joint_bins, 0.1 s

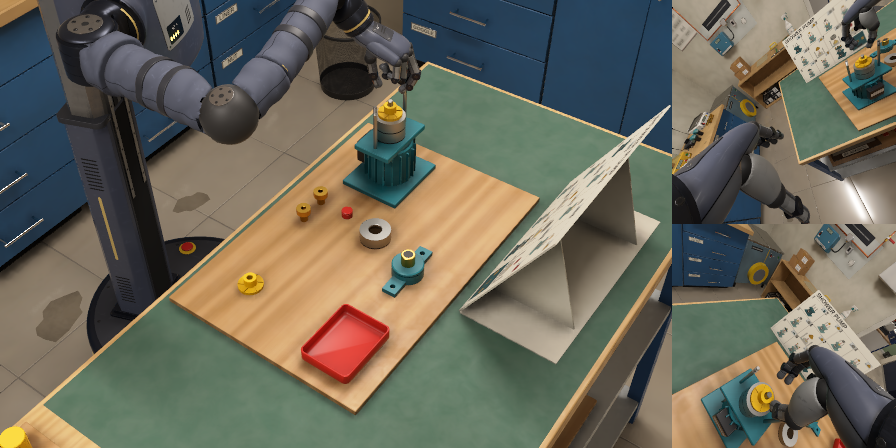R joints 90 25 -77 102 58 -90 69, 563 -30 244, 0 0 -100, 100 9 0, 31, tips 15 24 124, 23 70 125, 6 70 125, -10 40 67, -22 39 60. L joints 84 87 -47 130 93 -88 34, 392 328 331, 0 0 -100, -99 17 0, 96, tips 15 12 123, 21 -106 124, 4 -106 125, -13 -107 122, -28 -104 102. Torso joints 723. Base. Camera 908 -1399 1261, -23 68 -70, 96 29 -3

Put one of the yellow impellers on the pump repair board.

121 129 125 131 121 132 131 84 128 128 128 128 128 128 128 128 128 128 128 128 128 128 128 128 128 128 128 128 128 128 255 128 128 128 128 128 128 128 128 128 128 128 128 128 128 128 128 128 128 128
